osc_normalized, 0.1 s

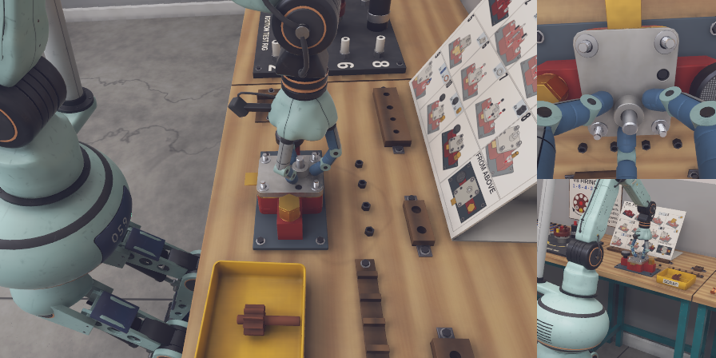R 408 5 896, -4 1 -100, 42 91 -1, 30, tips 0 -22 146, 22 12 147, -19 11 146. Base. Camera 467 -460 1359, -16 67 -72, 98 17 -7

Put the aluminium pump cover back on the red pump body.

[0.000, 0.000, 0.019, 0.000, 0.000, 0.000, 0.57, 0.000, 0.000, 0.000, 0.000, 0.000, 0.000, 0.000, 0.000, 0.000, 0.000, 0.000, 0.000]
